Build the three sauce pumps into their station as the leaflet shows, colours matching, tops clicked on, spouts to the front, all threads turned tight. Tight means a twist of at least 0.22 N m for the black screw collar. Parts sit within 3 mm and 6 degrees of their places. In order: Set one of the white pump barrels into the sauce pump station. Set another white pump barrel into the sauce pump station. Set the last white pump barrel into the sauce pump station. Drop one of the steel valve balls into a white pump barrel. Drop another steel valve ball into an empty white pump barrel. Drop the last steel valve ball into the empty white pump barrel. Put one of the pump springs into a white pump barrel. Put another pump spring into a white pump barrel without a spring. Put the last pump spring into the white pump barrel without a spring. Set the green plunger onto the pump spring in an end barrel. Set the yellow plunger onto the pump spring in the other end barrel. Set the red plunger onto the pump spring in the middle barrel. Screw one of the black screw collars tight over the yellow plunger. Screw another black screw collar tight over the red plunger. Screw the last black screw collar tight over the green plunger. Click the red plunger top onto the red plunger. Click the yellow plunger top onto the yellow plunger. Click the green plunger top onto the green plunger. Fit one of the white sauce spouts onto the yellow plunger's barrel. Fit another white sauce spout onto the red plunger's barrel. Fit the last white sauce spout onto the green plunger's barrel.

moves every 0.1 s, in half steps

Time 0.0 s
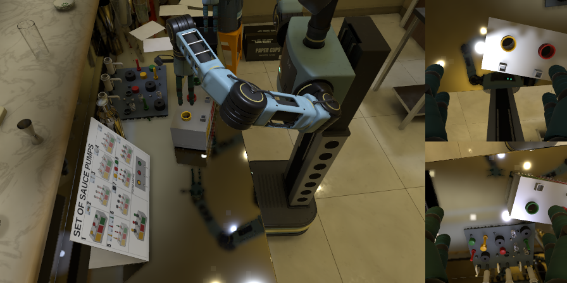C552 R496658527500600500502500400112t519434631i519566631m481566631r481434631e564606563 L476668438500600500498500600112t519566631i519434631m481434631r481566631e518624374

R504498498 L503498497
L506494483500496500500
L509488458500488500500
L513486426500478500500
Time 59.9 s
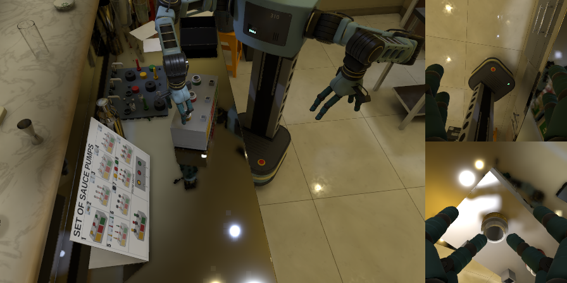C552 R468703443500600500441500581088t518447631i519551630m481520630r481481630e456642519 L594663410500600501404500473112t519566631i519434631m481434631r481566631e651638452

Rt500474492i500510499m500497501r500502501
Rt500479493i500507500
Rt500485494i500506500
Rt500488494i500506499m500499500
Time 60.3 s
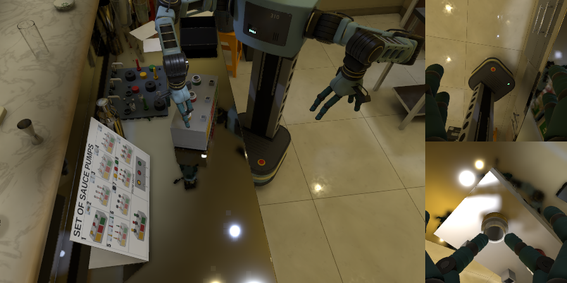C552 R468703443500600500441500581112t518420623i519561630m481518631r481483631e456642519 L594663410500600501404500473112t519566631i519434631m481434631r481566631e651638452

Rt500489494i500507499m500499500
Rt500490493i500506499
Rt500493495i500506499
Ri500506499
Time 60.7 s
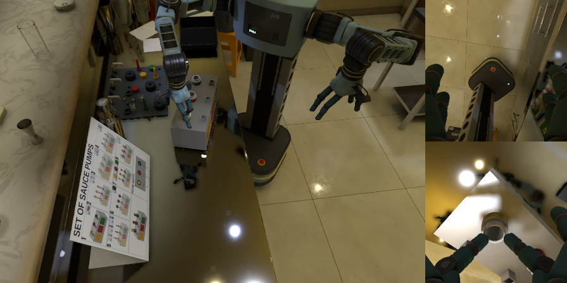C552 R468703443500600500441500581112t518409616i519568628m481517631r481483631e456642519 L594663410500600501404500473112t519566631i519434631m481434631r481566631e651638452

R498496505i500506498
R489484511500502500500i500506498
R477472522500504500500i500506498
R451472544500508500500i500505498
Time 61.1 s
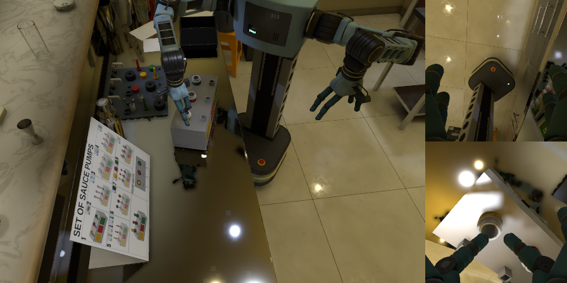C552 R465700445500600500442500582112t518408615i519575626m481517631r481483631e455641521 L594663410500600501404500473112t519566631i519434631m481434631r481566631e651638452

R425482565500512500500i500505498
R407494579500514500500i500505498
R400500584500516500500i500505498e455498576
R401506585500516500500e461500579
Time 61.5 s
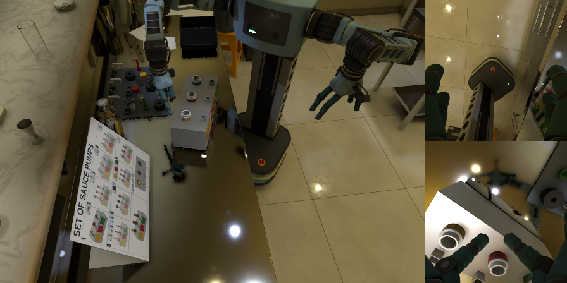C552 R449699458500600499450500586112t518408615i519581624m481517631r481483631e447640533 L594663410500600501404500473112t519566631i519434631m481434631r481566631e651638452

R401508585502516499500
R401512585502516499500
R400514584502516499500
R400520584500516500500
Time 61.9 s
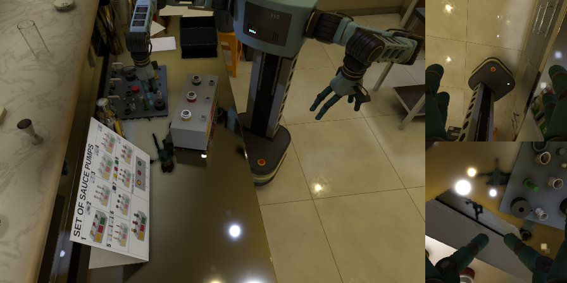C552 R432701472500600500458501591112t518408615i519582623m481517631r481483631e441641547 L594663410500600501404500473112t519566631i519434631m481434631r481566631e651638452

R402522583500516500500
R404528582501516502500
R404530582501516502500
R407538581501516502500
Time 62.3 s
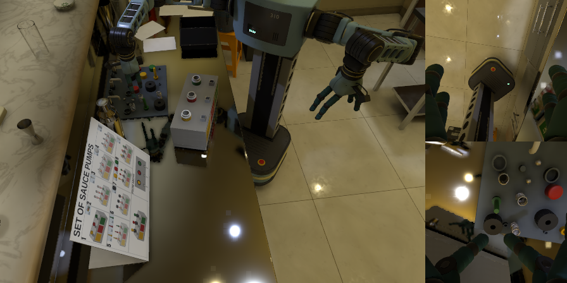C552 R414706487500600499468501595112t518408615i519582623m481517631r481483631e439645559 L594663410500600501404500473112t519566631i519434631m481434631r481566631e651638452

R410546577500516500500
R420560569501514502500e497516520
R433572559501512502500
R456572540
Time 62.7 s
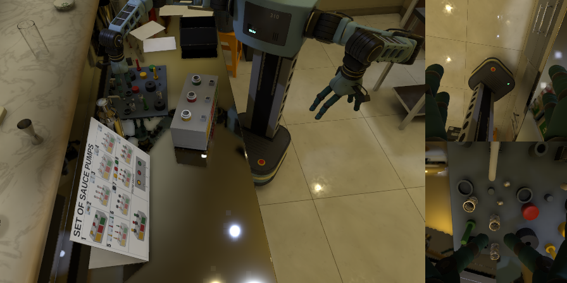C552 R401717498501600500475500597112t518408615i519582623m481517631r481483631e438648564 L594663410500600500404500473112t519566631i519434631m481434631r481566631e651638452

R479562522
R494538507
hold
hold
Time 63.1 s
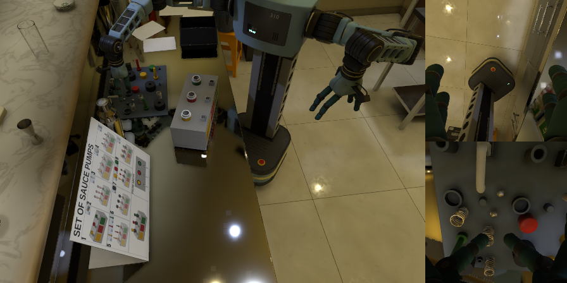C552 R399724500500600500476500597112t518408615i519582623m481517631r481483631e438651563 L594663410500600500404500473112t519566631i519434631m481434631r481566631e651638452

R503500501
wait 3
R503498501
R504498500
hold
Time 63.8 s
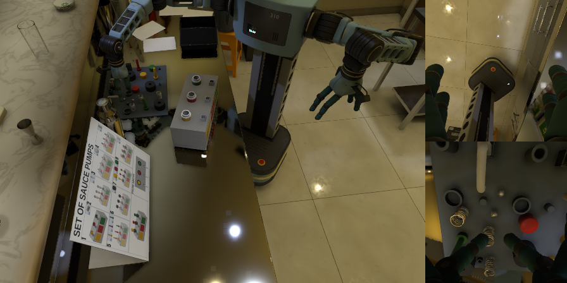C552 R399724499500600500476500597112t518408615i519582623m481517631r481483631e438651563 L594663410500600500404500473112t519566631i519434631m481434631r481566631e651638452

hold
hold
R502514499
R501532497
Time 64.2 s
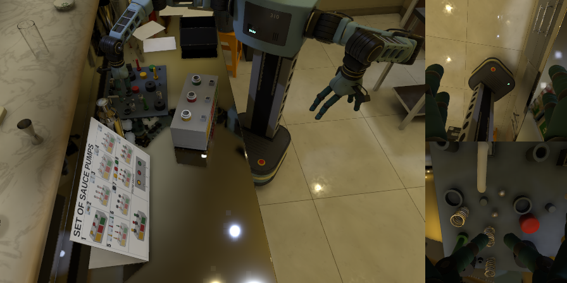C552 R399725499500600500476500597112t518408615i519582623m481517631r481483631e438651563 L594663410500600500404500473112t519566631i519434631m481434631r481566631e651638452

R501554497
R501564497500502500500
R502566499
R501560502
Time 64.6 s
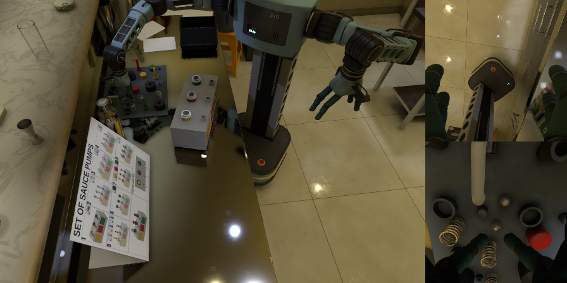C552 R399736498500600500477500597112t518408615i519582623m481517631r481483631e438655560 L594663410500600500404500473112t519566631i519434631m481434631r481566631e651638452

R501548502
R501534502
hold
R503506501
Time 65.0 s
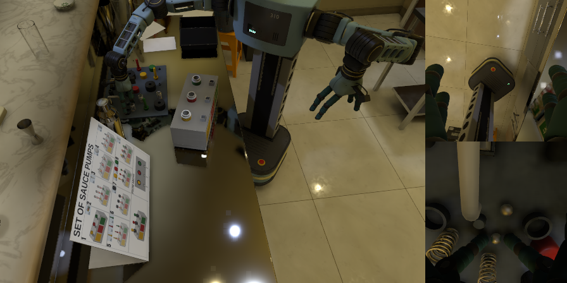C552 R399742499500600500477500597112t518408615i519582623m481517631r481483631e439657558 L594663410500600500404500473112t519566631i519434631m481434631r481566631e651638452

hold
hold
R503500501
R503498501r500501501
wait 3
Rm500495500r500501500
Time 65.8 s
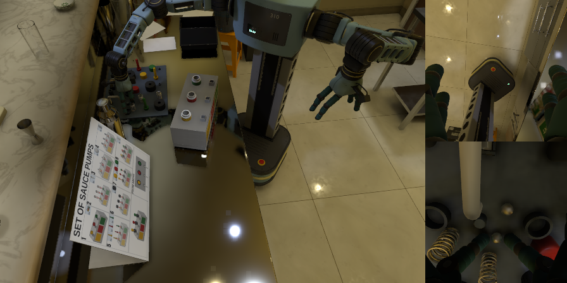C552 R399741498500600500477500597112t518408615i519582623m481517631r481484632e439657558 L594663410500600500404500473112t519566631i519434631m481434631r481566631e651638452

Rr500507499
Rm500496500r500510499
Rr500510499
Rm500498499r500510498
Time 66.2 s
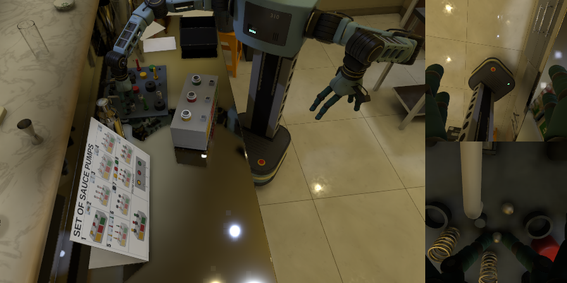C552 R399741498500600500477500597112t518408615i519582623m481515632r481488632e439657558 L594663410500600500404500473112t519566631i519434631m481434631r481566631e651638452

Rm500495499r500509497
Rm500493498r500508496
Rm500490497r500503497
Rm500488495r500500498
